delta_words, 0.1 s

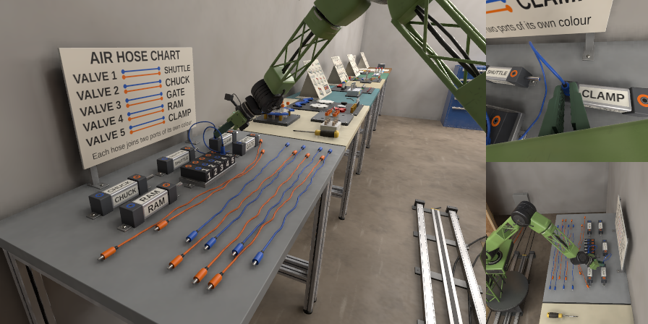R -101 315 1041, -77 63 10, 13 0 99, 11. Base. Camera 371, 0 37 93, 100 -1 0

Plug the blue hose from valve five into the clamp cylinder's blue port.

R down 12 tipright 1 close 11 B500500500
